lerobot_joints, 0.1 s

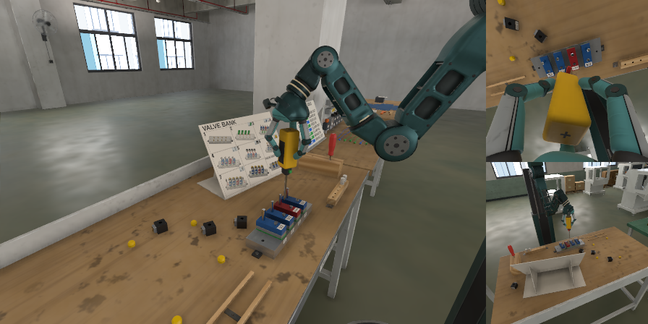R joints -13 18 123 18 -104 161, 457 114 260, 0 -2 -100, -75 -66 1, 42, tips 0 -29 152, 26 15 152, -25 15 152. Torso joints 842. Base. Camera 224 733 493, 49 -79 -38, -85 -53 1
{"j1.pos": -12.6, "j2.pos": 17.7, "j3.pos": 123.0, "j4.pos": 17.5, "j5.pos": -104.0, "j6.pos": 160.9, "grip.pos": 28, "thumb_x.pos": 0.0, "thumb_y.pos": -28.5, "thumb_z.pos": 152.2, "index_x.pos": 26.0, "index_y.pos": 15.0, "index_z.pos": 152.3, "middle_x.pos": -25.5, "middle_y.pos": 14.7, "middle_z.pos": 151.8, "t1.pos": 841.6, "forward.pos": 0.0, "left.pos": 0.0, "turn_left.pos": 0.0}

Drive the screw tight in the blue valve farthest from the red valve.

{"j1.pos": -19.4, "j2.pos": 18.4, "j3.pos": 119.4, "j4.pos": 18.2, "j5.pos": -101.2, "j6.pos": 160.3, "grip.pos": 18, "thumb_x.pos": 0.0, "thumb_y.pos": -4.8, "thumb_z.pos": 141.6, "index_x.pos": -5.0, "index_y.pos": 0.0, "index_z.pos": 135.3, "middle_x.pos": 3.6, "middle_y.pos": 1.7, "middle_z.pos": 136.8, "t1.pos": 841.7, "forward.pos": -0.1, "left.pos": 0.0, "turn_left.pos": 0.0}
